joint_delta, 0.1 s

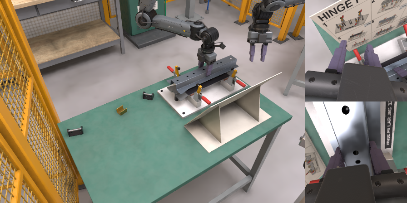R joints -6 14 -64 108 23 -93 101, 199 5 145, 0 0 -100, -86 -52 0, 52. L joints 60 53 -91 138 -83 -53 166, 326 211 302, 39 0 -92, -9 -100 -4, 38. Torso joints 682. Base. Camera 1315 -266 986, -72 -1 -69, 1 100 -2

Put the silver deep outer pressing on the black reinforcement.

R496497503492500509497486 L499501500499502499497500 B500500500
